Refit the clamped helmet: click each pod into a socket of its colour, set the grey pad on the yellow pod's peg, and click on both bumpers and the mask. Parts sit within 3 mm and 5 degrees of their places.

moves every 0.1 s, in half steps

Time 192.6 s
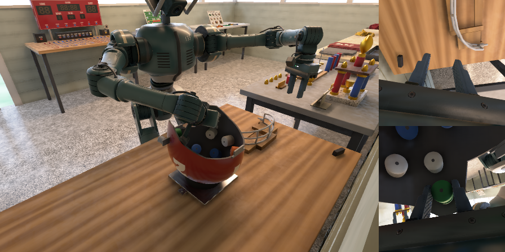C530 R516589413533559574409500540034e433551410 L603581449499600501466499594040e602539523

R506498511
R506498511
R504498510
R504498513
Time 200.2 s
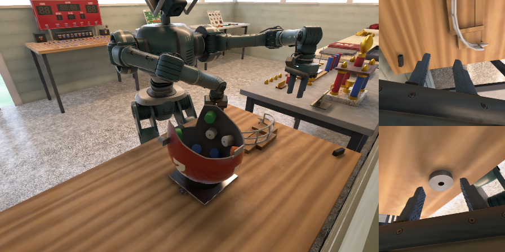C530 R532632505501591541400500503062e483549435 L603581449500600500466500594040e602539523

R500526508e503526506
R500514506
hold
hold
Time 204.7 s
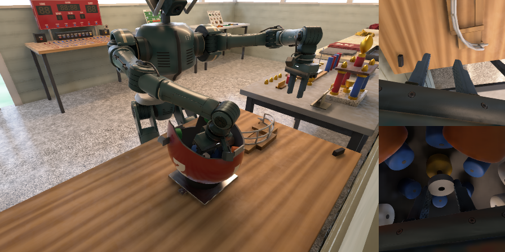C530 R511614396478591534417500445040e462552419 L603581449500600500466500594040e602538524

hold
hold
hold
hold
R501502499
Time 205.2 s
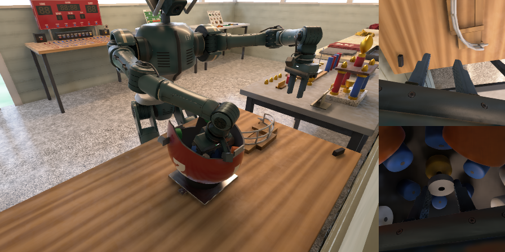C530 R511615396478591534417500445040e462552419 L603581449500600500466500594040e602538524

R503506497501500499500
R504510499
R503512500
R500512500
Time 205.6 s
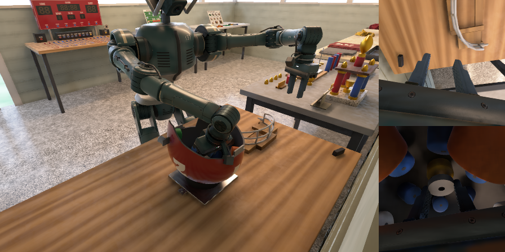C530 R512616395478591535417501445040e463554420 L603581449500600500466500594040e602538524

R500510500
R500510500
R500512500
R500512500
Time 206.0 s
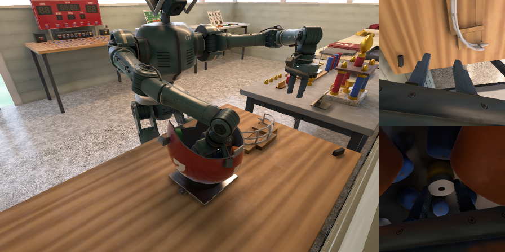C530 R512619396478591535417501445040e464555420 L603581449500600500466500594040e602538524

R500510500
R500506500
hold
hold
R500502500500500500510
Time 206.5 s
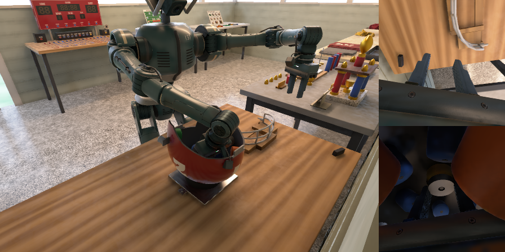C530 R512620395478591534417501445040e464556420 L603581449500600500466500594040e602538524

R500502500500500500508
hold
hold
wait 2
R500480500
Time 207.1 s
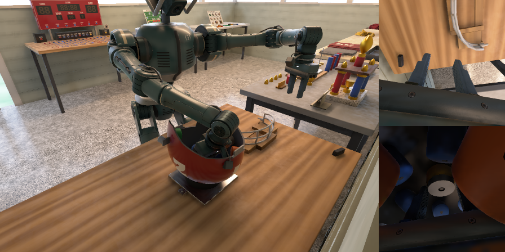C530 R512621395478591534417501445048e464556420 L603581449500600500466500594040e602538524

R499460501499500499500
R492440509494498500500e459448477
R481426520492496500500
R468418533490494499500
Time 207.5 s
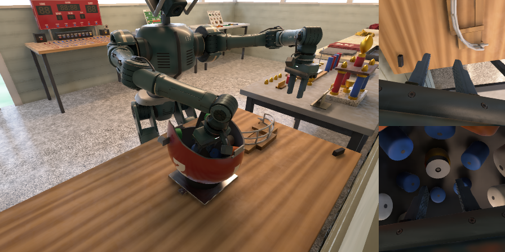C530 R510608398478593530418499443048e456546416 L603581449500600500466500594040e602539523

R457418545490494496500
R450432555490494496500
R450444563491494494500
R456460577491496494500
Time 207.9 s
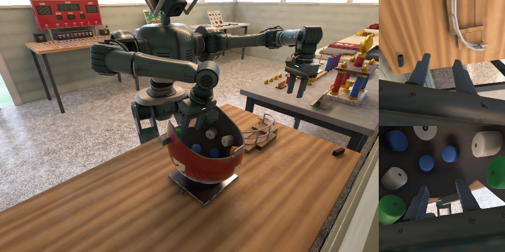C530 R499593409479595521420496440048e436534412 L603581449500600500466500594040e602539523

R463476590491496492500
R475498601491494492500e462480502
R485518605491494494500
R492536606493494493500
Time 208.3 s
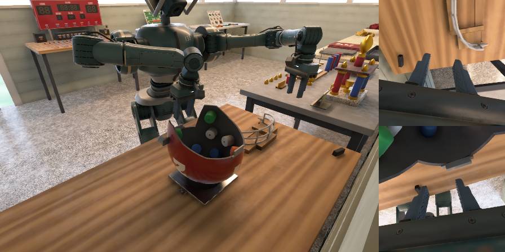C530 R493592431484598513423496437048e428530412 L603581449500600500466500594040e602539523

R499550602494494492500
R502558599494494492500
R504562596493494490500
R504566593494494489500e559522505
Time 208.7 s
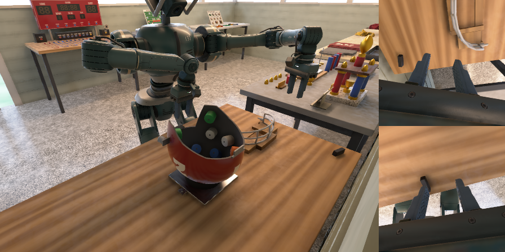C530 R492604453490599507425497434048e435534411 L603581449500600500466500594040e602539523

R504564585496494490500e561520506
R504552565497496492500e555524509
R504542545497498492500
R503534531497498494500
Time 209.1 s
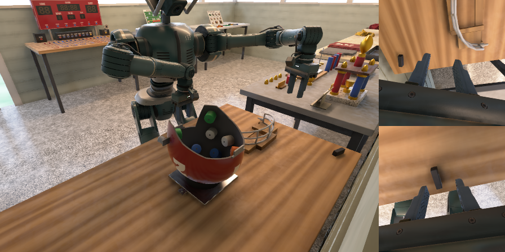C530 R493616467496600503427499431048e447538413 L603581449500600500466500594040e602538523

R502532524497498494500
R503528517497498494500
R499526513499498496500
R500516506497500497500
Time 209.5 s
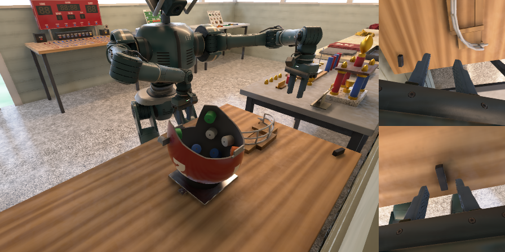C530 R493623472499600501428500430048e451543414 L603581449500600500466500594040e602538524

R500504503499500499500
hold
hold
R501500499500500500492
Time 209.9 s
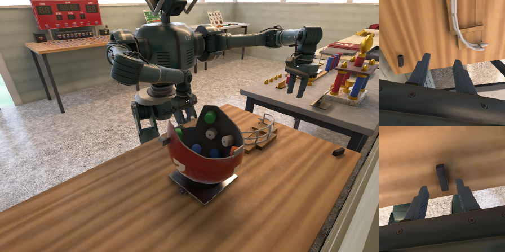C530 R493623472500600500428500430048e452543414 L603581449500600500466500594040e602538524

hold
R500500500
hold
R500502500
R499516499
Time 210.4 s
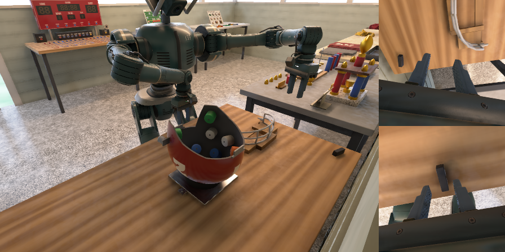C530 R493624472500600500428500430040e452543414 L603581449500600500466500594040e602538524

R497532497
R499540499
R500542500
R500538500
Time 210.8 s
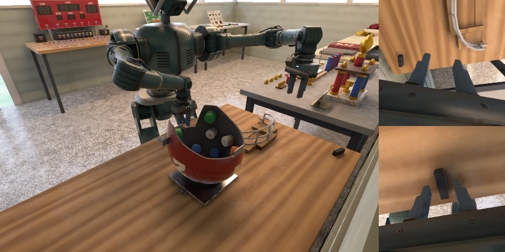C530 R493632472500600500428500430040e453549414 L603581449500600500466500594040e602538524

R499528501
R499514501
R500504500
hold
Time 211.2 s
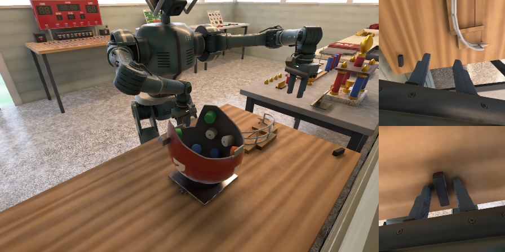C530 R493636472500600500428500430040e453552415 L603581449500600500466500594040e602538524

hold
R500500500500500500460
hold
hold
hold
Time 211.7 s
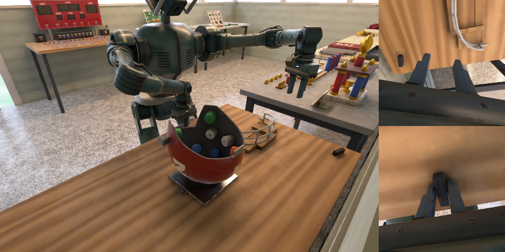C530 R493636472500600500428500430018e453552415 L603581449500600500466500594040e602538524

hold
hold
hold
hold
R501484499500502500500
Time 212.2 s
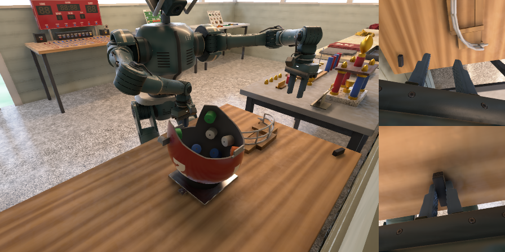C530 R493635472500600500428500430015e453552415 L603581449500600500466500594040e602538524

R500470497500506500500
R498466493501514501500
R498468487501520501500
R498468482500524500500
